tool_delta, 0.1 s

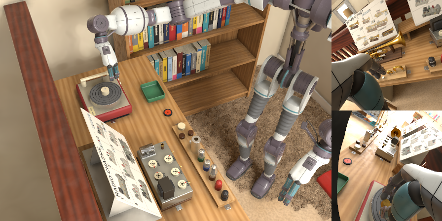R -266 1235 1325, 0 100 2, 30 2 -95, 14, tips 22 39 153, 34 73 154, 8 74 154. L 462 1192 680, 0 100 0, 68 0 73, 119, tips 21 14 152, 30 -130 154, 6 -130 154. Base. Camera 1404, 0 75 66, 100 0 0

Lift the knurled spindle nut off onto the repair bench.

R512492501499500519486t502514496i498494497m500494498 L500500500500500500500m500500500
